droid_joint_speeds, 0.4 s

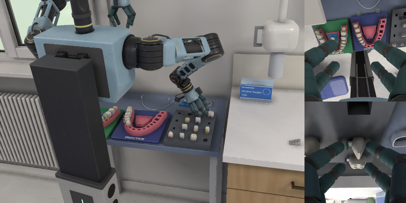R joints 81 36 -126 90 -119 75 -118, 456 -308 53, 7 -50 -86, 99 14 1, 29, tips 18 -23 131, 19 22 131, -19 22 131, -19 -23 131. L joints 116 25 -86 91 -66 104 -20, 432 61 480, 0 0 -100, 0 -100 0, 50, tips 19 33 131, 19 -33 131, -19 -33 131, -19 33 131. Torso joints 853. Base. Camera -851 -679 913, 78 38 -50, 40 -91 -8

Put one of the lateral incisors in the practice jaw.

[0.00, 0.00, 0.00, 0.00, 0.00, 0.00, 0.00, 0.84, 0.000, 0.005, 0.000, 0.000, -0.010, 0.000, 0.000, -0.014, 0.000, 0.000, 0.011, 0.000, 0.00, 0.00, 0.00, 0.00, 0.00, 0.00, 0.00, 0.55, 0.000, 0.000, 0.000, 0.000, 0.000, 0.000, 0.000, 0.000, 0.000, 0.000, 0.000, 0.000, 0.000, 0.000, 0.000, 0.000]
